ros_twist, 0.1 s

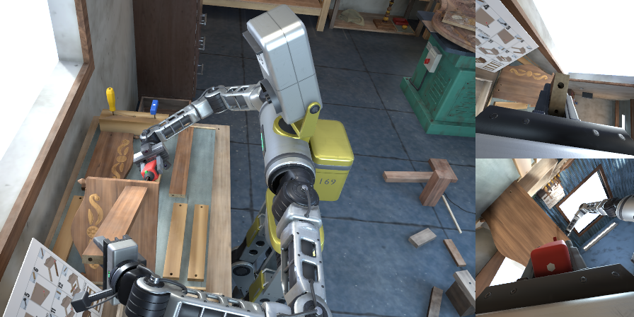R 428 -95 197, -16 97 15, -87 -21 44, 42. L 465 374 445, 56 -74 -38, 0 -46 89, 18. Base. Camera 282 883 1166, -9 -74 -67, -99 2 11

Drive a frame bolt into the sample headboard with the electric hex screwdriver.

right_twist: {linear: {x: 0.000, y: 0.000, z: 0.000}, angular: {x: 0.00, y: 0.00, z: 0.00}}
right_gripper: {position: 0.032}
left_twist: {linear: {x: 0.000, y: 0.000, z: 0.000}, angular: {x: 0.00, y: 0.00, z: 0.00}}
left_gripper: {position: 0.000}
cmd_vel: {linear: {x: 0.000, y: 0.000}, angular: {z: 0.00}}
